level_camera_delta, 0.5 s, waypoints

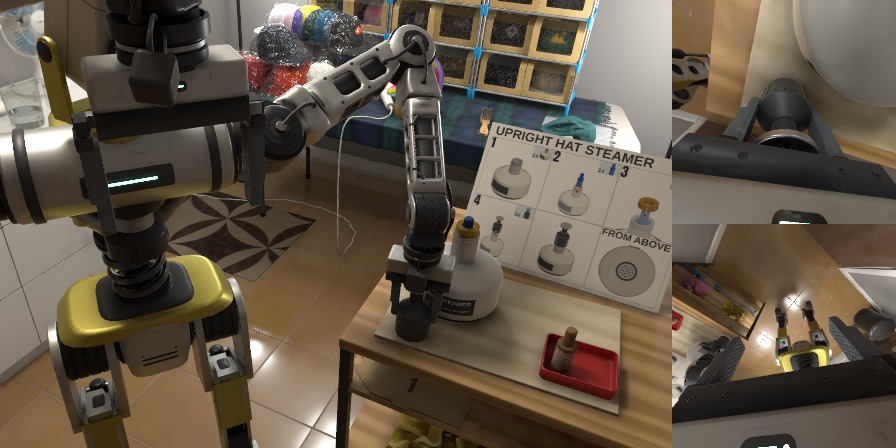R -121 241 408, 0 100 0, -91 0 -42, 110. L 164 679 781, 0 100 0, 95 0 -30, 61. Base. Camera 735, 2 54 84, 100 -3 0

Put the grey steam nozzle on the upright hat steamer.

R500500500 L502463501500500500490 B499500500
